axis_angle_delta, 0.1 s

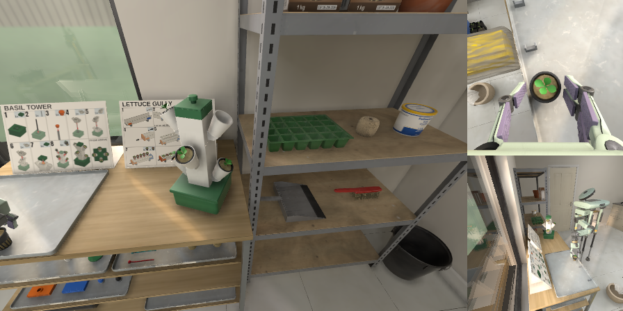R 741 528 865, 24 44 -87, 88 -48 0, 68. Base. Head -18 36. Camera 239 -27 1362, 77 -25 -59, -31 -95 0

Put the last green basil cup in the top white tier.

position: 0.0 0.0 0.0; rotation: -1.00 -0.03 0.00 0.1; gripper: 5.5
base: 0.0 0.0 0.0
